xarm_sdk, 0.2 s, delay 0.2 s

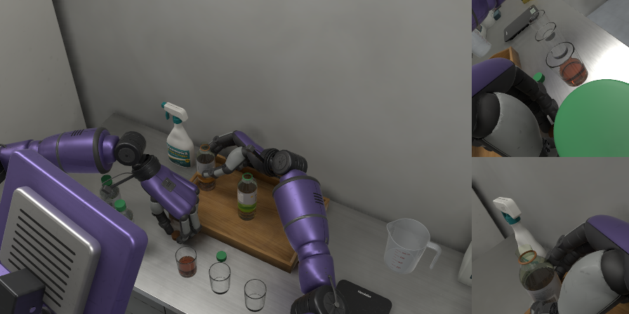R 889 139 122, -41 71 -57, 87 50 0, 54, tips 27 41 217, 42 121 219, 11 122 219, -17 71 107, -37 70 97. L 650 122 26, 0 0 -100, -3 100 0, 22, tips 26 -57 217, 42 -105 219, 11 -103 218, -17 -70 108, -37 -70 97. Camera -193 -586 1491, 61 34 -72, 49 -87 0
right.set_servo_cartesian([889.0, 139.1, 121.8, -179.9, -54.9, 119.8])
right.set_gripper_position(274)
right.move_thumb(26.6, 41.3, 217.0)
right.move_index(41.6, 121.2, 219.1)
right.move_middle(11.0, 122.2, 218.6)
right.move_ring(-17.3, 70.9, 107.2)
right.move_little(-37.1, 70.5, 96.8)
left.set_servo_cartesian([649.6, 121.6, 25.7, 179.7, 0.1, -178.2])
left.set_gripper_position(109)
left.move_thumb(26.4, -56.6, 217.0)
left.move_index(41.5, -105.3, 218.8)
left.move_middle(11.0, -103.3, 218.5)
left.move_ring(-16.9, -70.4, 108.0)
left.move_little(-36.9, -70.0, 97.2)

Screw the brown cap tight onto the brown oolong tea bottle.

right.set_servo_cartesian([889.7, 139.4, 122.2, -179.9, -55.0, 119.8])
right.set_gripper_position(201)
right.move_thumb(28.6, 64.2, 211.9)
right.move_index(40.3, 109.5, 216.7)
right.move_middle(10.7, 111.4, 215.5)
right.move_ring(-17.2, 72.1, 100.0)
right.move_little(-37.3, 72.0, 90.8)
left.set_servo_cartesian([650.1, 121.2, 37.7, 179.9, 0.0, -177.8])
left.set_gripper_position(34)
left.move_thumb(28.6, -80.1, 209.9)
left.move_index(39.4, -94.5, 215.5)
left.move_middle(10.6, -93.2, 214.3)
left.move_ring(-17.8, -71.8, 100.8)
left.move_little(-37.0, -71.6, 91.2)
